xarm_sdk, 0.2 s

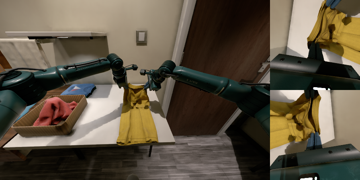R 626 -84 138, 57 33 -75, 79 6 62, 3. L 629 43 140, 46 -19 -87, -89 -9 -45, 2. Base. Head -1 31. Camera 120 -2 426, 85 -2 -52, -2 -100 0
right.set_servo_cartesian([625.7, -83.7, 138.5, 140.8, -13.1, 104.8])
right.set_gripper_position(21)
left.set_servo_cartesian([628.9, 42.6, 140.4, -152.5, -12.1, -90.2])
left.set_gripper_position(18)
base.move(0.0, 0.0, 0.0)
head.move(-1.2, 31.4)

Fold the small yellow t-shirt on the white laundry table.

right.set_servo_cartesian([624.8, -83.7, 139.4, 140.7, -13.0, 104.8])
right.set_gripper_position(6)
left.set_servo_cartesian([628.0, 42.7, 141.4, -152.3, -12.1, -90.3])
left.set_gripper_position(0)
base.move(-49.3, -1.4, 0.0)
